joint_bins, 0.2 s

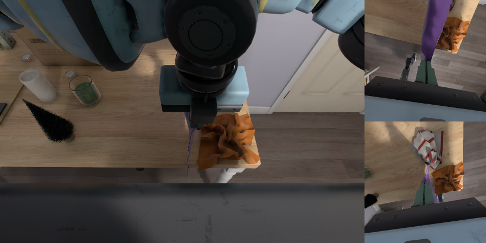R joints 118 10 -85 72 -90 96 -117, 562 -23 1044, 6 -1 -100, -1 -100 1, 1. L joints 125 9 -85 115 99 -92 106, 339 -27 1055, 9 0 -100, 0 -100 0, 2. Torso joints 440. Base. Head 0 58. Camera 163 0 1337, 53 0 -85, 0 -100 0

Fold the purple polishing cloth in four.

128 128 128 128 128 128 128 0 128 128 128 128 128 128 128 13 128 128 128 128 128 128
